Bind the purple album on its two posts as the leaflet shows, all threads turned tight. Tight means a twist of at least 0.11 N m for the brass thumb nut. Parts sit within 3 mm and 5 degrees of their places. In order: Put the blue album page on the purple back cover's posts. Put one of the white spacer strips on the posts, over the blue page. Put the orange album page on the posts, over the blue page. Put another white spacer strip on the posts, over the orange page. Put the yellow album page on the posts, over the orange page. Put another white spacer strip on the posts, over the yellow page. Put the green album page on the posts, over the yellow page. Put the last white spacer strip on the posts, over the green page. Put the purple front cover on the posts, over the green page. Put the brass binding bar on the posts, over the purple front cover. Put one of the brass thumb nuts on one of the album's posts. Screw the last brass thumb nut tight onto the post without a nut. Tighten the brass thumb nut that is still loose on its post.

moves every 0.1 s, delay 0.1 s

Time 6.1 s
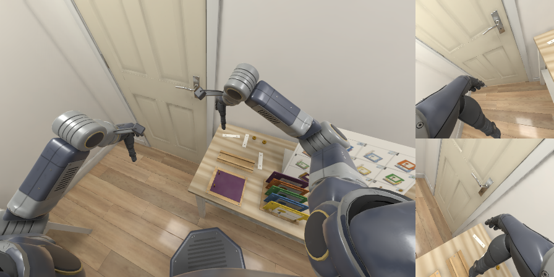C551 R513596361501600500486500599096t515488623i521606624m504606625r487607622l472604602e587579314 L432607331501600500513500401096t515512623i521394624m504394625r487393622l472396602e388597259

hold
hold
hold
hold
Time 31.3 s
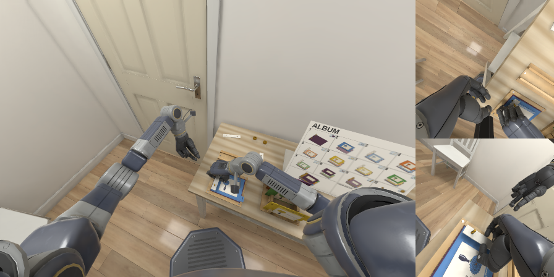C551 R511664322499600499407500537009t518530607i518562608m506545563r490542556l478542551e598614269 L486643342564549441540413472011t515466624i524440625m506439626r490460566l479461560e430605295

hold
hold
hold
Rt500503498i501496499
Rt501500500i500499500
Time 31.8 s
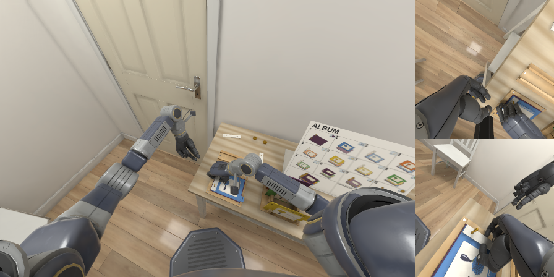C551 R511665322499600499407500537009t518530607i518562608m506545563r490542556l478542551e598614268 L486643342564549441540413472011t515466624i524440625m506439626r490460566l479461560e430605295

Rt500498500i500502500
Rt499497500i499503500
Rt499497500i499504500m500500501r500500501l500500501
Rt500499500m500499506r500499504
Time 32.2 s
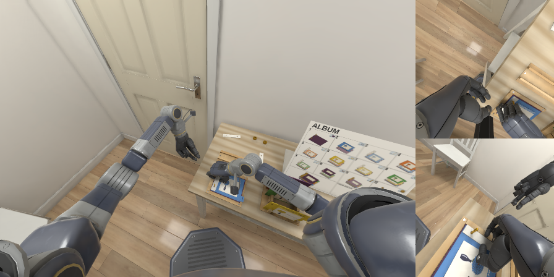C551 R511665322499600499407500537011t518528607i518564608m506545563r490542556l478542551e598614268 L486643342564549441540413472011t515466624i524440625m506439626r490460566l479461560e430605295

Rm500498507l501498505
R499499499m500499507r500499507l500499503
R499492499m500500506l501497504
R500480499r500500504l501498503
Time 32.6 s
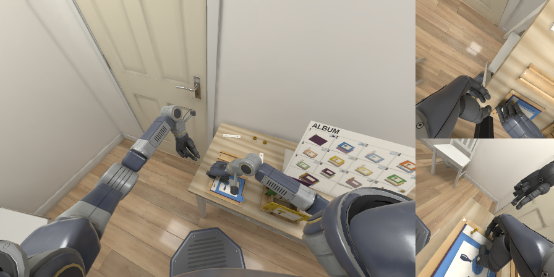C551 R511665322499600499407500537013t517527607i517567608m506543570r490541561l478540555e598614268 L486643342564549441540413472011t515466624i524440625m506439626r490460566l479461560e430605295

R500471498r500500502l501499503
R499469498
R499476499r500500501
R500489499m500500501l500500501
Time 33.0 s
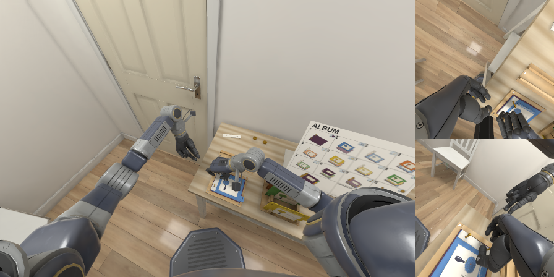C551 R511654322499600500407499537013t518527607i517567608m506543574r490540566l479539558e599612271 L486643342564549441540413472011t515466624i524440625m506439626r490460566l479461560e430605295

hold
hold
hold
R516487505 L511499494506502496500
R533474511e521479498 L522499490511504491500e497514486
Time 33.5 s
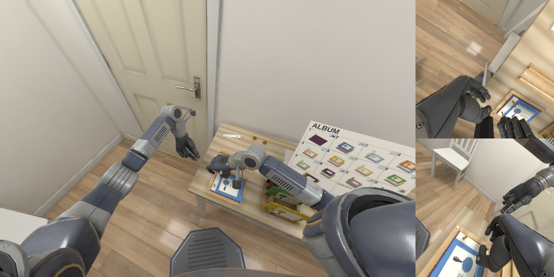C551 R511652322499600499407500537013t518527607i517567608m506543574r490540566l479538559e600612272 L486643342564549441540413472011t515466624i524440625m506439626r490460566l479461560e430605295

R540470512 L527500488513504490500e497516484
R540470511 L527500488513504490500
R538470512 L526499488513504490500
R538471513 L525499489513504490500
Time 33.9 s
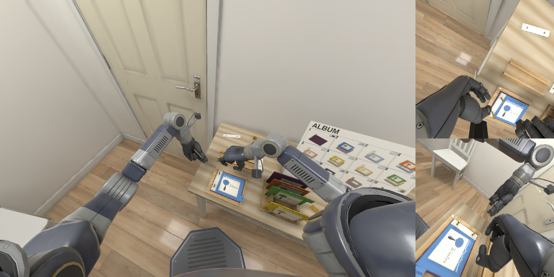C551 R527639328499600500407499537013t518527607i517567608m506543574r490540566l479538559e608603269 L497643338567550446526415453011t515466624i524440625m506439626r490460566l479461560e429612288

R538471512 L525500489513504489500
R538471512 L525500489513504489500
R538471512e511480500 L525500488513504490500
R538471512e511478501 L525500489513504490500
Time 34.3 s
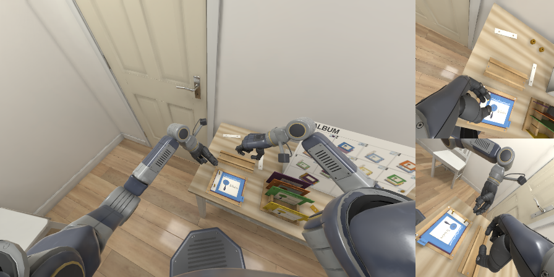C551 R545626334499600500407499537013t518527607i517567608m506543574r490540566l479538559e614595267 L509643334572550451509424436011t515466624i524440625m506439626r490460566l479461560e430619279

R538470512 L525500489513505490500
R538470512500501499500 L525500488513505490500
R537471512 L525500488513504490500
R537471512e506479507 L525500489513504489500
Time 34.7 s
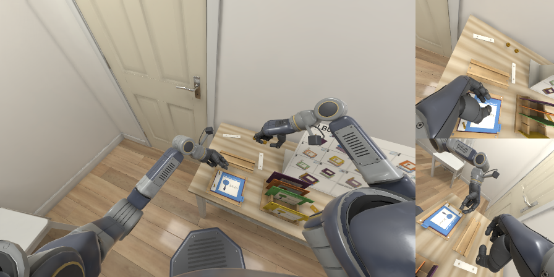C551 R562613340499600500407500538013t518527607i517567608m506543574r490540566l479538559e618587267 L521644329576548456493438422011t515466624i524440625m506439626r490460566l479461560e433624271

R537471512e506477507 L525500489513504489500
R538470512e505477508 L525500489513504490500
R538470512e503478511 L525500489513504490500
R534473511e502478511 L525500488513504490500
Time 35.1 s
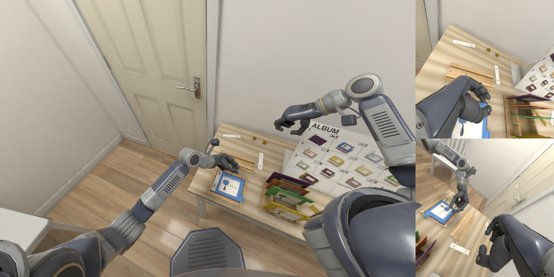C551 R579600346499600500407500538013t518527607i517567608m506543574r490540566l479538559e621577270 L533644325580545460479457412011t515466624i524440625m506439626r490460566l479461560e436628264

R520483506 L525500488513504490500
R506494501 L525500489513504489500
L525500489513504489500
L526501488512504490500
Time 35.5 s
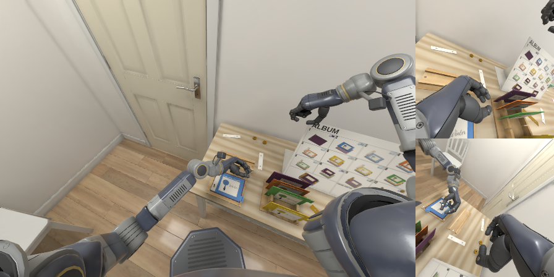C551 R589593349499600500407500538013t518527607i517567608m506543574r490540566l479538559e621571273 L545644321584539463468480407011t515466624i524440625m506439626r490460566l479461560e438630260

L531505486510503492500
L532507486508502494500m500501500
L520505491e506497510
Lt500501500e501498506
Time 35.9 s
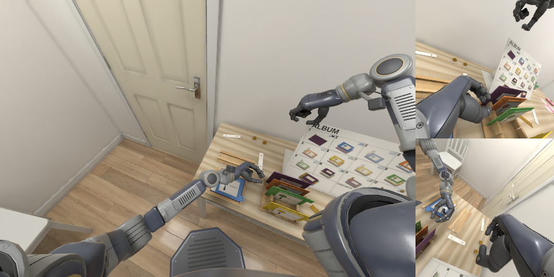C551 R589593349500600500407500538013t518527607i517567608m506543574r490540566l479538559e621571273 L559646315587535464462499407011t515466624i524440625m506439626r490460566l479461560e442630262

hold
hold
hold
hold
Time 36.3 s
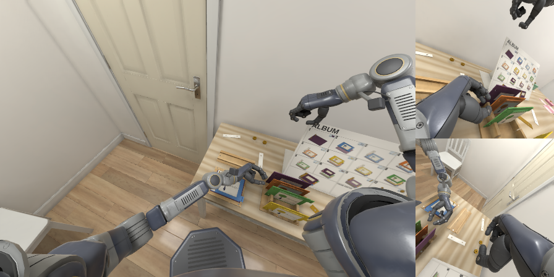C551 R589593349500600500407500538013t518527607i517567608m506543574r490540566l479538559e621571273 L560646315587534465462500407012t514467624i524440625m506440626r490460566l479461560e442629263

L509503495501500499500
L517507491
L519508490
L517506492
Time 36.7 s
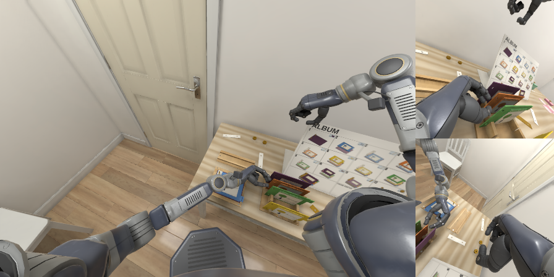C551 R589593349500600500407500538013t518527607i517567608m506543574r490540566l479538559e621571273 L565648313587534465462501407012t514467624i524440625m506440626r490460566l479461560e444629265

L509503495
hold
L499499499m500499500
hold
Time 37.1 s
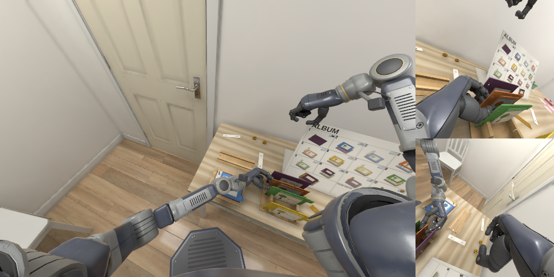C551 R589593349500600500407500538013t518527607i517567608m506543574r490540566l479538559e621571273 L569650311587534465462501407012t514467624i524440625m506440626r490460566l479461560e447628266

Lt501497501i500504500m500505500
Lt501496500i500505500
Lt500495500i500505500m500506500
Lt500495500i500501500m500500499
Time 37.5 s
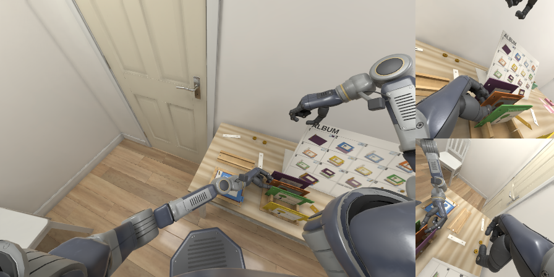C551 R589593349500600500407500538013t518527607i517567608m506543574r490540566l479538559e621571273 L569650311587534465462501407006t515464624i524443626m506443626r490460566l479461560e447628266

Lt500496500
Lt500496500
Lt500498499i499503499m500503499
Lt501495498i499506498m500506498r500500498l500499499
Lt501491496i498508497m499508497r500500497l501500497
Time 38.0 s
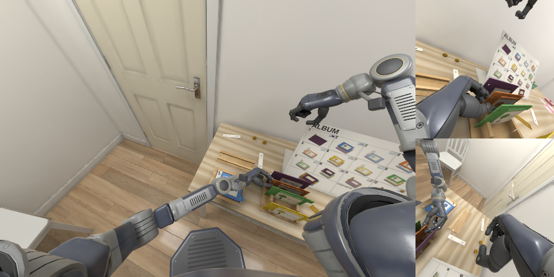C551 R589593349500600500407500538013t518527607i517567608m506543574r490540566l479538559e621571273 L569650311587534465462501407000t515458624i524443626m507443626r490460566l479461560e447628266

Lt501489495i498509497m499508496l501500497
Lm499507497r500500497l501500497
L498496498t501490496r500500497
L499480497l500500498
L499461497r500500497l500500498
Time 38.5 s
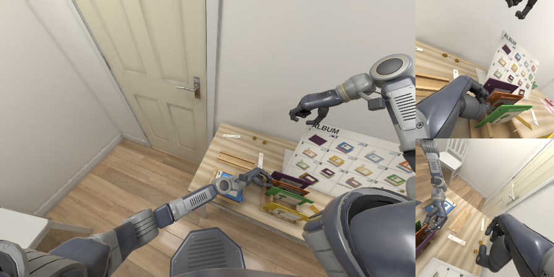C551 R589593349500600500407500538013t518527607i517567608m506543574r490540566l479538559e621571273 L569649311587534465462501407000t515457623i524445626m506444625r490460562l479461556e446628266

L497451499
L496448500r500499497l500499498
L495450500498500501500
L492455501495499503500
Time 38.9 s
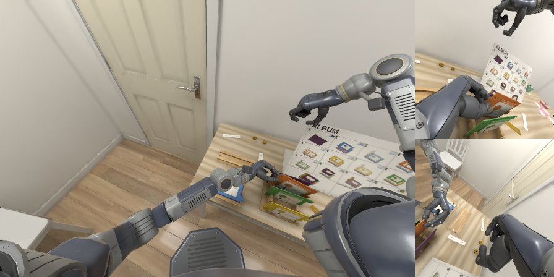C551 R589593349500600500407500538013t518527607i517567608m506543574r490540566l479538559e621571273 L569630311587534465462501407000t515457623i524445626m506445625r490460559l479460553e447628267

L486472503491498505500r500499498l500499498
L480490504487498507500
L477500505485498508500
L477504504485498509500r499498499l500499500
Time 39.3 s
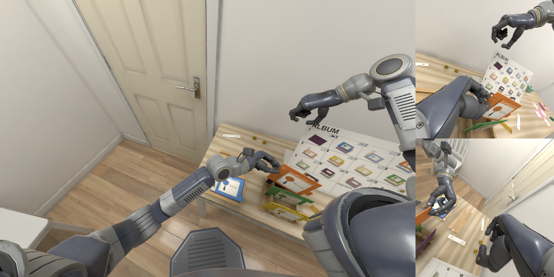C551 R589593349500600500407500538013t518527607i517567608m506543574r490540566l479538559e621571273 L563618312585536462465485407000t515457623i524445625m506445625r490459556l478459551e447627269

L477506504486497509500
L478507504486498509500
L478506505485498509500
L477506505485498509500
